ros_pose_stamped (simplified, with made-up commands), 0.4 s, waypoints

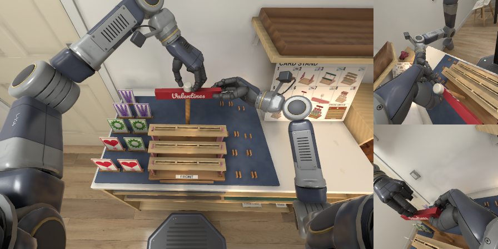R 508 -98 306, -2 97 -26, 100 2 -1, 18, tips 15 31 124, 21 63 126, 4 64 125, -12 64 122, -27 66 109. L 507 -4 338, 1 1 -100, 37 93 1, 30, tips 16 -24 124, 24 -68 125, 6 -70 126, -9 -41 58, -22 -41 53. Base. Head 0 54. Camera 107 0 682, 58 0 -82, 0 -100 0
right_pose: {position: {x: 0.5078, y: -0.0983, z: 0.3062}, orientation: {x: -0.558, y: -0.564, z: -0.424, w: 0.437}}
right_gripper: {position: 0.0179}
right_thumb: {thumb_x: 0.0152, thumb_y: 0.0305, thumb_z: 0.1241}
right_index: {index_x: 0.0205, index_y: 0.0631, index_z: 0.1255}
right_middle: {middle_x: 0.0039, middle_y: 0.0638, middle_z: 0.1251}
right_ring: {ring_x: -0.0124, ring_y: 0.0641, ring_z: 0.1219}
right_little: {little_x: -0.0272, little_y: 0.0661, little_z: 0.1090}
left_pose: {position: {x: 0.5071, y: -0.0042, z: 0.3379}, orientation: {x: 0.189, y: 0.982, z: 0.005, w: 0.003}}
left_gripper: {position: 0.0303}
left_thumb: {thumb_x: 0.0164, thumb_y: -0.0235, thumb_z: 0.1243}
left_index: {index_x: 0.0236, index_y: -0.0679, index_z: 0.1254}
left_middle: {middle_x: 0.0065, middle_y: -0.0697, middle_z: 0.1256}
left_ring: {ring_x: -0.0095, ring_y: -0.0411, ring_z: 0.0581}
left_little: {little_x: -0.0216, little_y: -0.0405, little_z: 0.0529}
base: {forward: 0.0000, left: 0.0000, turn_left: 0.000}
head: {pan: 0.000, tilt: 0.950}

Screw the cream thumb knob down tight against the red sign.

right_pose: {position: {x: 0.5075, y: -0.0984, z: 0.3062}, orientation: {x: -0.558, y: -0.564, z: -0.424, w: 0.436}}
right_gripper: {position: 0.0176}
right_thumb: {thumb_x: 0.0153, thumb_y: 0.0307, thumb_z: 0.1240}
right_index: {index_x: 0.0203, index_y: 0.0635, index_z: 0.1254}
right_middle: {middle_x: 0.0039, middle_y: 0.0637, middle_z: 0.1251}
right_little: {little_x: -0.0272, little_y: 0.0662, little_z: 0.1090}
left_pose: {position: {x: 0.5058, y: -0.0045, z: 0.3387}, orientation: {x: -0.221, y: 0.975, z: 0.000, w: -0.002}}
left_gripper: {position: 0.0363}
left_thumb: {thumb_x: 0.0154, thumb_y: -0.0215, thumb_z: 0.1243}
left_index: {index_x: 0.0236, index_y: -0.0713, index_z: 0.1254}
left_middle: {middle_x: 0.0065, middle_y: -0.0724, middle_z: 0.1255}
left_ring: {ring_x: -0.0094, ring_y: -0.0402, ring_z: 0.0631}
left_little: {little_x: -0.0215, little_y: -0.0405, little_z: 0.0571}
base: {forward: -0.0001, left: 0.0001, turn_left: 0.000}
